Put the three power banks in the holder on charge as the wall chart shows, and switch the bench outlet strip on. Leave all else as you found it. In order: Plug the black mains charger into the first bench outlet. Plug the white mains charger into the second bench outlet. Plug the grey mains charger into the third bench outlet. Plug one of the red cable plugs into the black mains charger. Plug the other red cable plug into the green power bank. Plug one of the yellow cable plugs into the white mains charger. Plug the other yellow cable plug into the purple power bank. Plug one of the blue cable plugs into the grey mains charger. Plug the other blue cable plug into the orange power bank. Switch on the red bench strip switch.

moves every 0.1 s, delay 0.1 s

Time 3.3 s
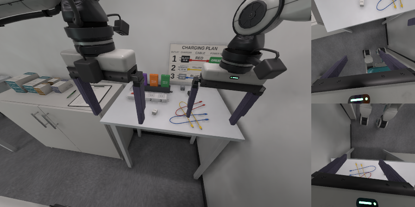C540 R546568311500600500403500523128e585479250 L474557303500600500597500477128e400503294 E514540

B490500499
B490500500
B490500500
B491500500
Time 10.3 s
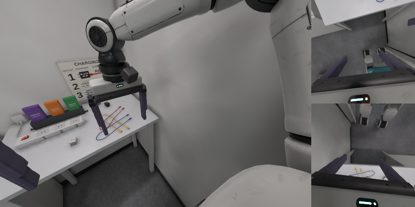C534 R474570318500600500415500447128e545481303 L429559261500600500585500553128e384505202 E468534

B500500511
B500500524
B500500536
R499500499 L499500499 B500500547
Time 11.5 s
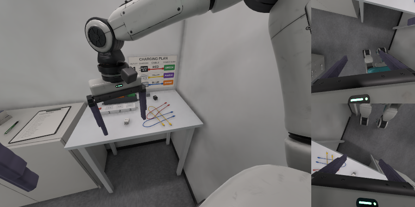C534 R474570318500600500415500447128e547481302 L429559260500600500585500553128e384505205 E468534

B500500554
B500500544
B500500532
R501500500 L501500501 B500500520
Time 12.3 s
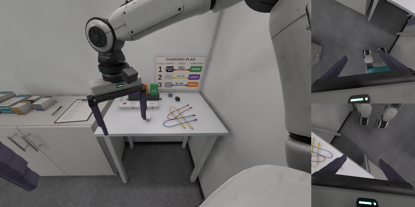C534 R474569318500600500415500447128e544481303 L429559261500600500585500553128e384505202 E468534

B541500500
B550500500
B556500501
B561500501
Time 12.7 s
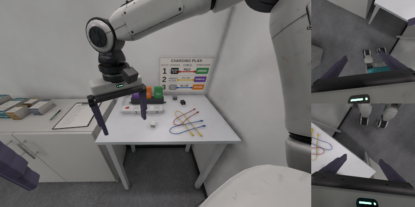C534 R474570318500600500415500447128e546481301 L429559261500600500585500553128e386505199 E468534

B564500501
B565500500
R500500500 B563500500
B559500500
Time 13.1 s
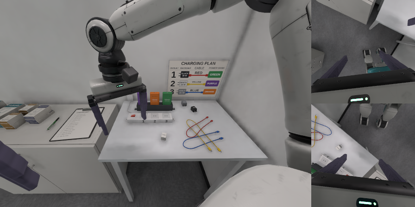C534 R474570318500600500415500447128e547481300 L429559261500600500585500553128e386505199 E468534

B553500501
B545500501
B535500500
B524500500
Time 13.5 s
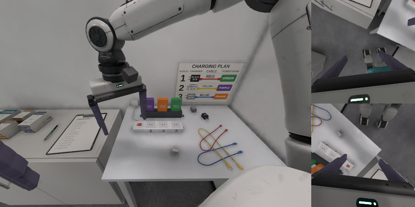C534 R474570318500600500415500447128e546481301 L429559261500600500585500553128e386505200 E468534

B513500500
B503500496
B499500485
B499500470
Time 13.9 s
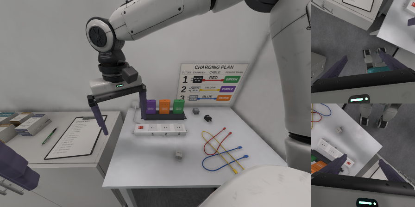C534 R474570318500600500415500447128e544481304 L429559261500600500585500553128e385505201 E468534

R501500501 B500500455
L500500502 B501500443
L501500501 B501500435
R501500500 B501500431
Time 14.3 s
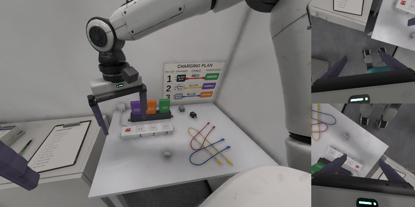C534 R474570318500600500415500447128e543481304 L429559261500600500585500553128e385505199 E468534

B500500432
B500500437
B500500445
B500500456
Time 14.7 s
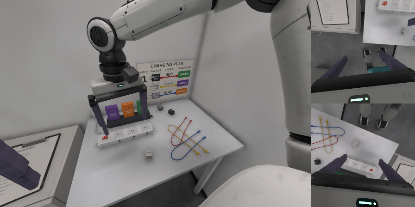C534 R474570318500600500415500447128e543481304 L429559261500600500585500553128e385505200 E468534

B500500470
B500500486
R498500499 L499500499
hold
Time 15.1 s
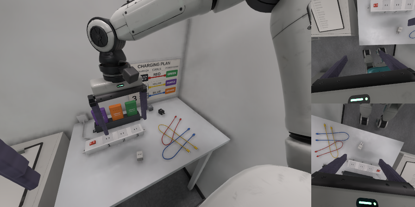C534 R474570318500600500415500447128e545481303 L429559261500600500585500553128e384505202 E468534

hold
hold
hold
hold
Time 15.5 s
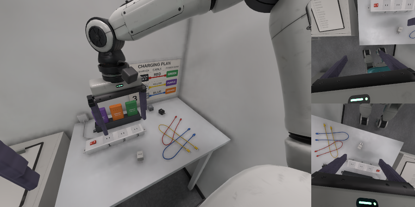C534 R474570318500600500415500447128e544481303 L429559261500600500585500553128e384505202 E468534

R498501500500499500500
R497503500500497501500
R495505501501496502500e500505506
R493506501501495502500e500507509
R490507501501493503500e499509510
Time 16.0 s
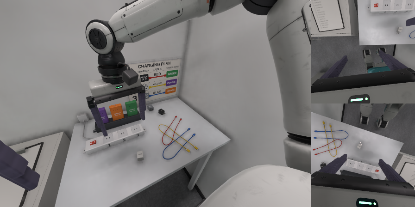C534 R473571318499600501417499444128e544482305 L429559261500600500585500553128e384505202 E468534

R488508501502491504500e499510511
R486509500502490504500e499512513
R483510500502489505500e499514515
R480510500503488507500e500517516
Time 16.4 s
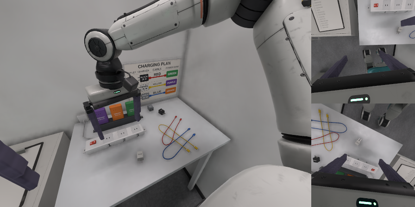C534 R467574318494600502425497434128e544486310 L429559261500600500585500553128e384505202 E468534

R478509500503487509500e501519517
R475508500503487510500e502521518
R472507500504486511500e502523518
R470504499504486513500e503526518
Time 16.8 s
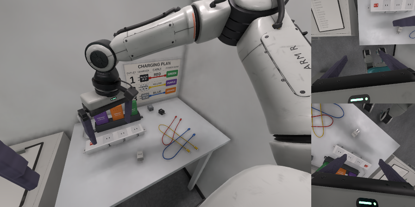C534 R458578318481598504440492420128e544495317 L429559261500600500585500553128e384505202 E468534

R468501500504486515500e504529519
R467497501505486516500e505530518
R466493503507487518500e506533517
R466488505508488520500e508536516
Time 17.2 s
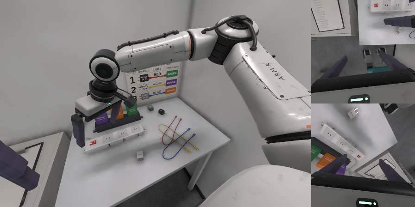C534 R444579318460592504461487409128e545507325 L429559261500600500585500553128e384505202 E468534

R468483508508489521500e510537515
R470478513509491522500e511539513
R474474518511493522500e514541511
R479470523513494523500e515541508
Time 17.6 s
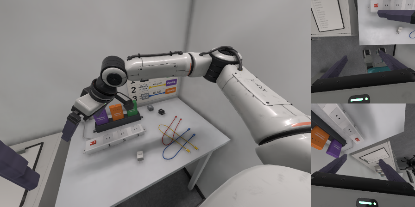C534 R430572322433574506481491402128e548523332 L429559261500600500585500553128e384505202 E468534

R486465530515497523500e519542506
R494463536516500523500e520541503
R503462542519502522500e523541499 Le500503500
R513462546521504521500e524543496
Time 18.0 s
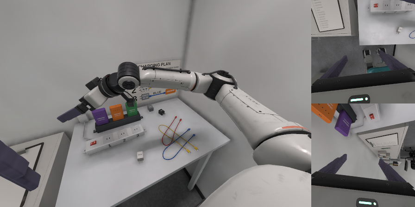C534 R423557335412546515487507401128e556540334 L429559261500600500585500553128e384505202 E468534

R523460550523507519500e526540493
R532459557526509518500e528535491
R537454565527509518500e526528490
R539452567526507518500e521519491
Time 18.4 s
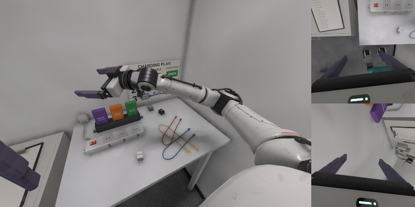C534 R432540357406510533472535411128e567557332 L429559261500600500585500553128e384505202 E468534

R542453563526507516500e516512493
R545455555528508514500e511509495
R547457546531508512500e509506496
R550462538532509509500e507506496
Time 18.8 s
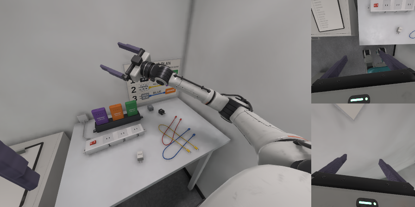C534 R451519383412473540453559435128e575561328 L429559261500600500585500553128e384505202 E468534

R553468531532510508500
R553477522532510505500
R552483514533510503500
R539490500534507499500
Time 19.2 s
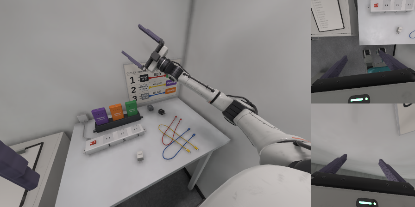C534 R473505397421447531439576476128e579563327 L429559261500600500585500553128e384505202 E468534

R506500481534501491500
R473510467531496484500e485486510
R457520463527493480500e481485510
R458530467525492477500e480482510
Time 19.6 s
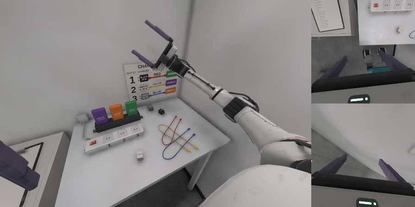C534 R478505391415447505449584519128e577560328 L429559261500600500585500553128e384505202 E468534

R465537473523492474500e481479509
R473542479521493473500e483478508
R480545485520494472500e484476507
R489546492518495471500e485477505
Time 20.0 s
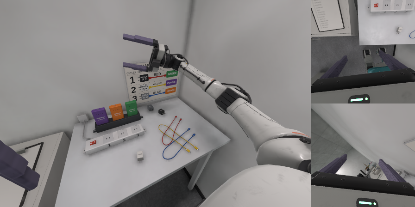C534 R462520379403484482477586546128e569551332 L429559261500600500585500553128e384505202 E468534

R498545499516496471500e486476503
R506543505515498471500e486477503
R514539510514499472500
R521535515512501472500
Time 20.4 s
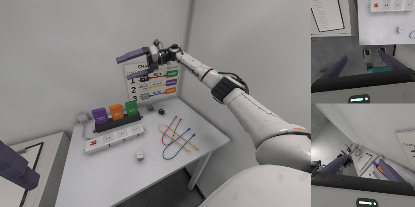C534 R461540378408531478509575566128e563542334 L429559261500600500585500553128e384505202 E468534

R526528518510503473500
R531522519509504474500e491480498
R534516519509505475500e490483499
R536510519508505477500
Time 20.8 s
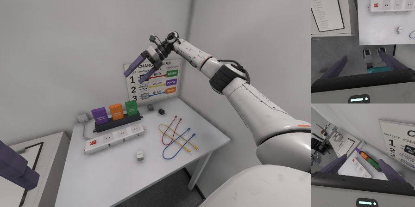C534 R472553385428568488538553576128e559532333 L429559261500600500585500553128e384505202 E468534

R538505518506506479500
R537501516505507480500
R536498514505508482500
R534495512505507484500
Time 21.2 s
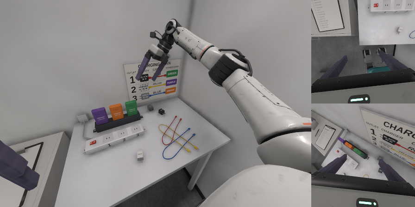C534 R488556393453588502559530575128e556524332 L429558261500600500585500553128e384505202 E468534

R532493511504507486500
R529492509503506487500e493491497
R525492506503506489500e496494499
R521493504502505491500
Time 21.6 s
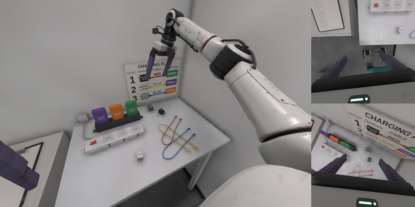C534 R502553398474596511571511570128e554519331 L429559261500600500585500553128e384505202 E468534

R517493504502504493500
R512495502501503495500
R508497502501503497500
R504498501
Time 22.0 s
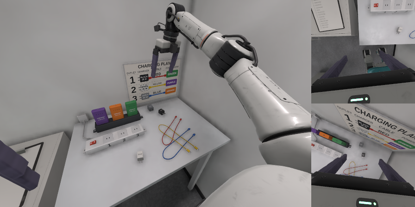C534 R510550399485598515576501565128e553516330 L429559261500600500585500553128e384505202 E468534

R501499500500500499500
hold
R500501500
hold
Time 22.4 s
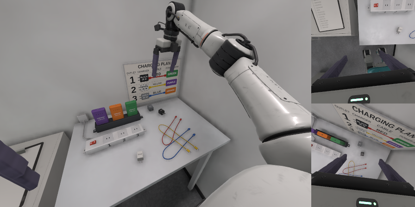C534 R511549399487598516577500564128e553516330 L429559261500600500585500553128e384505202 E468534

L496498500
L488494500
L477489500
L467483501
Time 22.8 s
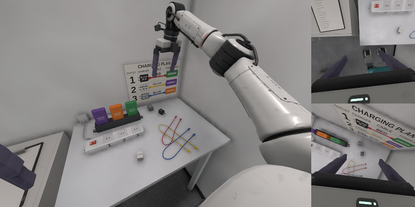C534 R511550399487598516577500564128e553516330 L427558261500600500585500553128e384506201 E468534

L460480501
L458479501e499501489
L460481500e503493488
L465482500e506488489
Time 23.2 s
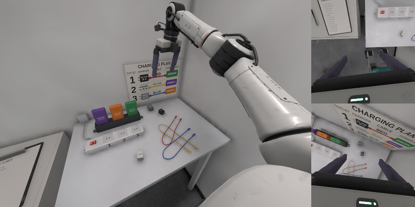C534 R511550400487598516577500564128e553516330 L411549261501600500585499553128e382508196 E468534

L472486500e506488492
L481491500e505491496
L490495500e503494498
R500500500 L496498500
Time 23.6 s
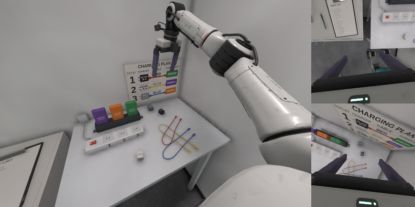C534 R511549399487598516577500564128e553516330 L398543261501600500585499553128e385504192 E468534

L499499501
hold
hold
R500501500 L500501500
R500504500e501506500 L500504500e501504500
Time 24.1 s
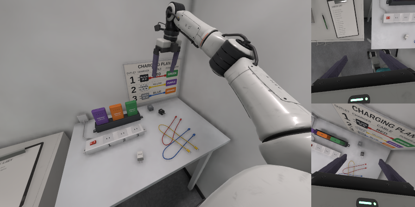C534 R511550399487598516577500564128e553516330 L397543261500600500585500553128e385503192 E468534

R500510500e500511500 L500510500e501510500
R500516500e500516500 L500515500e501516500
R500519500e501520500 L500520500e500520500
R500524500e503523501 L500524500e499522500
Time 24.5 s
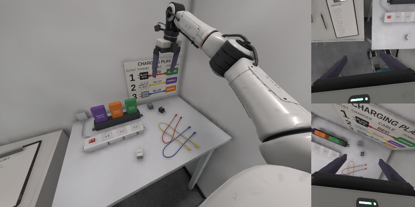C534 R511550399487598516577500564128e553515330 L397543261500600500585500553128e385502192 E468534

R500525500e504523501 L500525500e499522500
R500522500e502521500 L500522500e500521500
R500520500e500520500 L500520500e500520500
R500520500e500520500 L500520500e500520500
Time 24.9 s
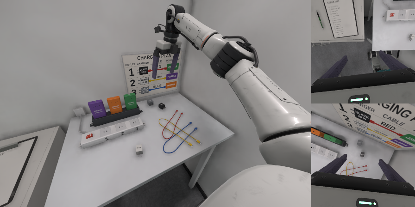C534 R511551399487598516577500564128e555516330 L397544261500600500585500553128e384502192 E468534

R499519500e500520500 L500519500e500520500
R500518500e500519500 L500518500e500519500
R500519500e501519500 L500519500e500519500
R500519500e501519500 L500519500e500519500
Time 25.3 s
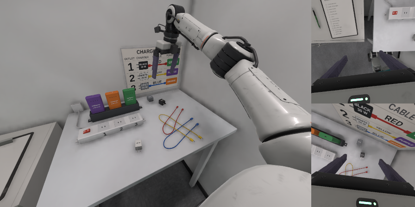C534 R511551399487598516577500564128e555516330 L397544261500600500585500553128e384503192 E468534

R500518500e500518500 L500519500e501518500
R500518500e499518499 L500518500e501518500
R500519500e500519500 L500518500e501519501
R500519500e500520500 L500519500e500519501
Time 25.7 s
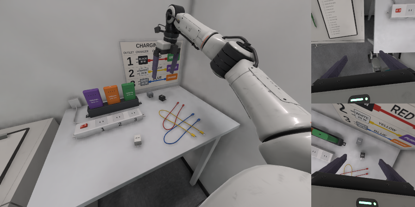C534 R511551399487598516577500564128e554516330 L397544261500600500585500553128e384502192 E468534

R500519500e500520500 L500520500e500519500
R500518500e500519500 L500519500e500519500
R500517500e500517500 L500517500e501518501
R500518500e500518500 L500518500e501518500
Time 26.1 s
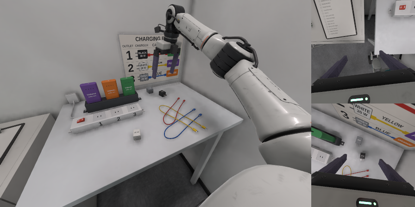C534 R511551399487598516577500564128e554517330 L397545261500600500585500553128e384503192 E468534

R500519500e500519500 L500518500e501519500
R500518500e499518499 L500517500e501519501
R500514500e496516498 L500514500e502517502
R500508500e496511499 L500509500e501512501
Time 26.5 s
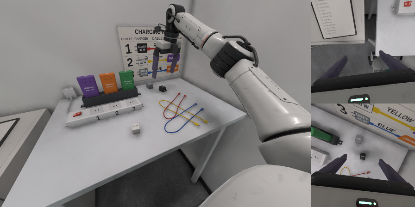C534 R511551399487598516577500564128e554516330 L397544261500600500585500553128e385502192 E468534

R500503500e499504499
hold
hold
hold
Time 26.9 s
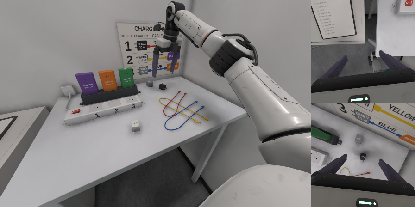C534 R511549399487598516577500564128e553516330 L397542261500600500585500553128e385503192 E468534

R500509500500500500477
R500517500500500500460
R500524500500500500460
R499526500500500501460
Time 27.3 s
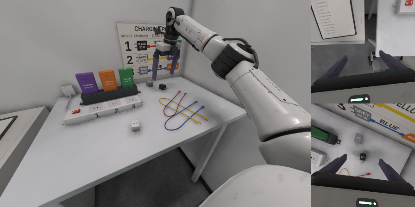C534 R511554399487598516577500564122e556518330 L397543261500600500585500553128e385503192 E468534

R500521500500500501460
R500513500500500500470
hold
R499502500
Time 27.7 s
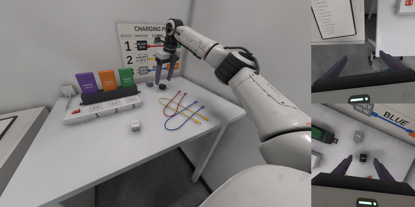C534 R511562399487598516577500564074e561524332 L397543261500600500585500553128e385503192 E468534

hold
R500500500
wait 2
R500501500
R500504501
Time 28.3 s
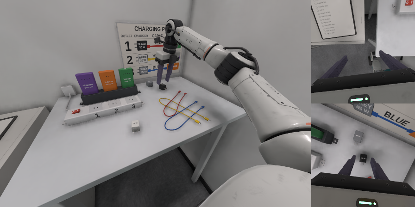C534 R511562399487598516577500564060e561524332 L397543261500600500585500553128e385503192 E468534

R500506501500500500497
R500506501
R499505501
R499506501
